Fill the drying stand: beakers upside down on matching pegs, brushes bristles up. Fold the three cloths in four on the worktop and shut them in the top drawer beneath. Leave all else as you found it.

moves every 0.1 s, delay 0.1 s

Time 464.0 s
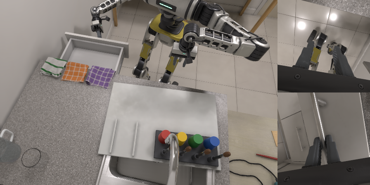C562 R442738476518538409491409460012e494705562 L558687391500600500402500522039e628644380

hold
R501500501
R501500503
R502500504
R502500505
R502500505
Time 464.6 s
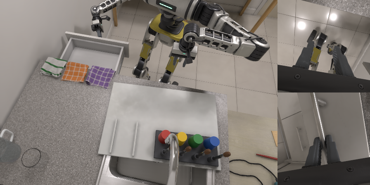C562 R443738478518538409491409460012e495705562 L558688391500600500402500522039e628644380

R502500506e506504497
R502500506e508507495
R502500505e507506495
R502500505
R502500505
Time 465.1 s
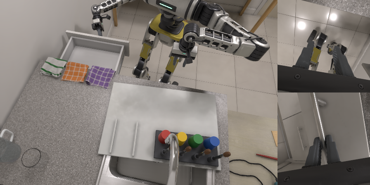C562 R443738480518538409491409460012e498707561 L558687391500600500402500522039e628644380

R502500504
R502500503
R501500502
hold
hold
